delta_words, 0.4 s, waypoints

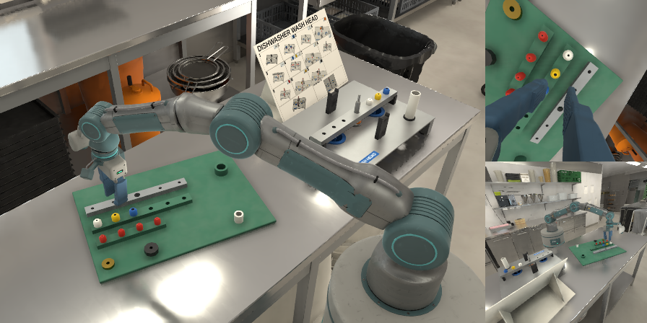R -350 938 990, -7 99 8, -69 -10 71, 33. Base. Camera 1041, 0 64 77, 100 -1 0

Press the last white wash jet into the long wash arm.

R right 1 up 1 away 1 tipaway 0 B487556500
